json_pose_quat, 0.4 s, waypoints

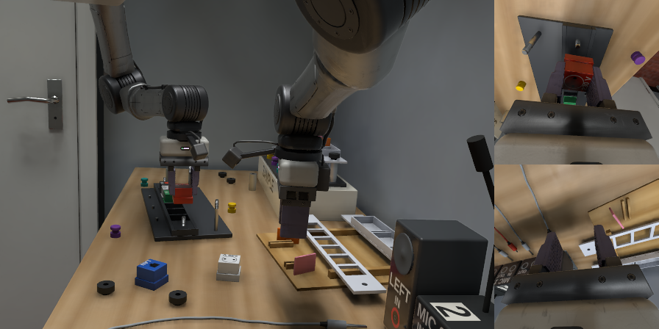R 303 -241 124, 0 0 -100, 38 92 0, 49. L 201 67 102, 0 -1 -100, -99 12 0, 34. Camera -14 -864 362, 35 91 -21, 94 -34 6
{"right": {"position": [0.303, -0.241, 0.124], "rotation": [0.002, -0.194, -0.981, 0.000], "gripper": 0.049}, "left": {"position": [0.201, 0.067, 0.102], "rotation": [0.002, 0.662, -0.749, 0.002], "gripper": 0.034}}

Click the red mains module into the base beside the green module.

{"left": {"position": [0.209, 0.169, 0.087], "rotation": [0.000, 0.681, -0.732, 0.001], "gripper": 0.000}}
